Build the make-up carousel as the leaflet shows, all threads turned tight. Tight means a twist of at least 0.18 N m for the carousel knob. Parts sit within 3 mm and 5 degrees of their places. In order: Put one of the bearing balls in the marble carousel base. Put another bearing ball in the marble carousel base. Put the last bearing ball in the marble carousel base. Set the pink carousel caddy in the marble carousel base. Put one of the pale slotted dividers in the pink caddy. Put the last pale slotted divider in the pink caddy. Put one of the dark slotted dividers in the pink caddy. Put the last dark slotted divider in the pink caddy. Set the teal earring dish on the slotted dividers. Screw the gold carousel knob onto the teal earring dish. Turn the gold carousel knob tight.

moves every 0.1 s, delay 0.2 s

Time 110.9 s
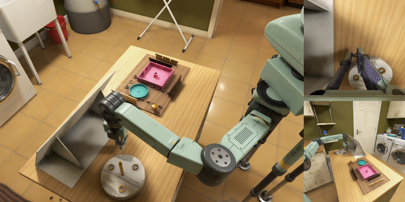C549 R470701366500600500594500467013e548650321

R489494463499493500500
R492498471499495500500
R495504484
R497508494
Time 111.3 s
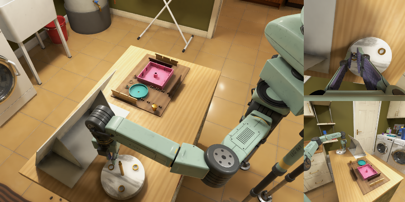C549 R464697347500600501598500478013e549649320

R499507500
R500503501500499500500
hold
hold
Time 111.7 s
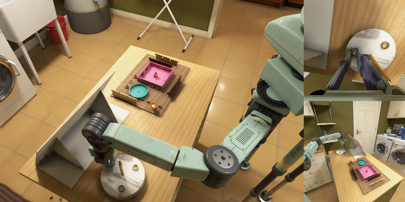C549 R463700344500600500598500479013e549650319

hold
R501504500
R502509501
R501509501
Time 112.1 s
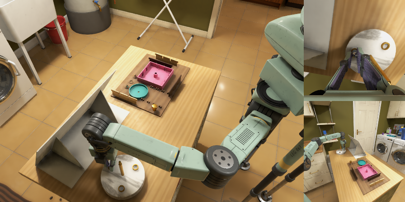C549 R463700344500600500598500480013e549650319

R500506500
R500503500
hold
hold
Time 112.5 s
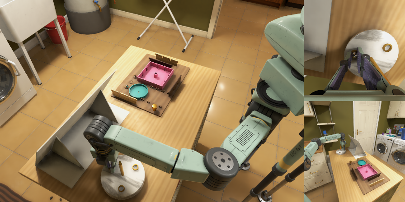C549 R463703344500600500598500480013e549652319

hold
R500500500500500500510
R500500500500500500508
hold
hold
